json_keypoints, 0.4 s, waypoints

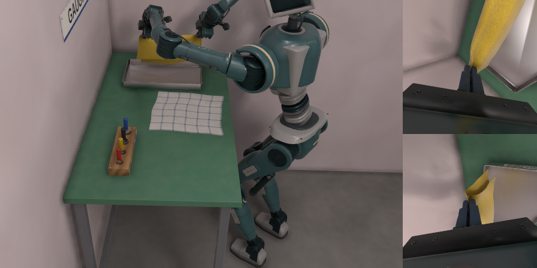R 513 -48 206, 60 -27 -75, -57 51 -64, 3. L 688 139 207, 60 -27 -75, -57 52 -64, 3. Base. Camera -640 1422 1037, 48 -64 -60, -78 -63 5
{"right": {"points": [440.5, -16.1, 296.7, 519.1, -53.9, 213.5, 506.0, -42.2, 199.0]}, "left": {"points": [616.3, 171.8, 297.4, 681.5, 145.0, 199.7, 694.5, 133.3, 214.2]}, "base": [0.0, 0.0, 0.000]}

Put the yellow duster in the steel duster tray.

{"right": {"points": [470.2, 0.6, 243.7, 552.5, -47.8, 169.9, 540.7, -34.2, 152.2]}, "left": {"points": [672.3, 166.5, 244.8, 743.0, 130.0, 154.0, 754.3, 116.6, 171.7]}, "base": [-0.1, 0.1, 0.000]}
